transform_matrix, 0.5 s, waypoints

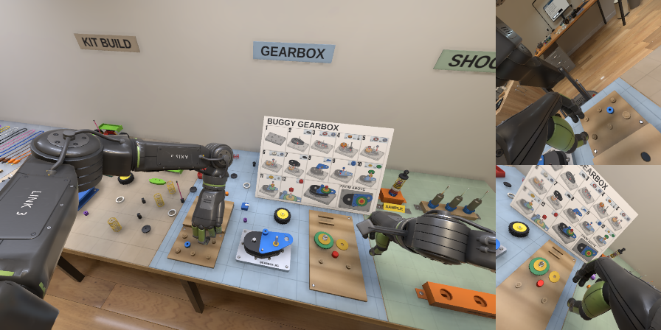R 456 -234 114, -1 -1 -100, 100 0 -1, 30, tips 15 25 124, 24 69 126, 6 69 125, -10 40 66, -21 39 59. L 418 200 86, 2 -1 -100, 100 -3 2, 24, tips 15 -28 125, 24 -66 125, 6 -67 125, -10 -40 66, -22 -39 60. Base. Camera 107 17 627, 74 16 -65, 21 -98 0
right matrix: 0.002 1.000 -0.009 0.456 1.000 -0.002 -0.005 -0.234 -0.005 -0.009 -1.000 0.114; gripper: 0.030; thumb: 0.015 0.025 0.124; index: 0.024 0.069 0.126; middle: 0.006 0.069 0.125; ring: -0.010 0.040 0.066; little: -0.021 0.039 0.059
left matrix: 0.032 0.999 0.017 0.418 0.999 -0.032 -0.007 0.200 -0.007 0.017 -1.000 0.086; gripper: 0.024; thumb: 0.015 -0.028 0.125; index: 0.024 -0.066 0.125; middle: 0.006 -0.067 0.125; ring: -0.010 -0.040 0.066; little: -0.022 -0.039 0.060
base: 0.000 0.000 0.000

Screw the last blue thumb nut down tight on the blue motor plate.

right matrix: -0.002 1.000 -0.007 0.456 1.000 0.002 -0.005 -0.234 -0.005 -0.007 -1.000 0.114; thumb: 0.016 0.024 0.124; middle: 0.007 0.069 0.126; ring: -0.010 0.040 0.065
left matrix: -0.827 0.563 0.016 0.403 0.563 0.827 -0.001 0.248 -0.014 0.008 -1.000 0.071; middle: 0.007 -0.067 0.125
